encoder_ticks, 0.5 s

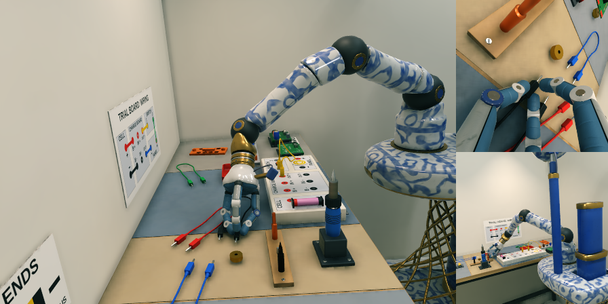R joints -31 60 -20 70 79 54 -50, 640 369 821, 13 70 -71, 91 21 37, 14, tips 0 -12 149, 17 10 147, -10 9 149. Torso joints 468. Base. Camera 617 1077 1234, 4 -95 -31, -100 -2 -8
1698,2734,1819,2847,2947,2659,1478,14,0,-12,149,17,10,147,-10,9,149,468,0,0,2048

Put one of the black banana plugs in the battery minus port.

1652,2664,1775,2867,2873,2650,1541,1,0,-5,147,18,10,147,-3,-1,144,468,0,0,2048
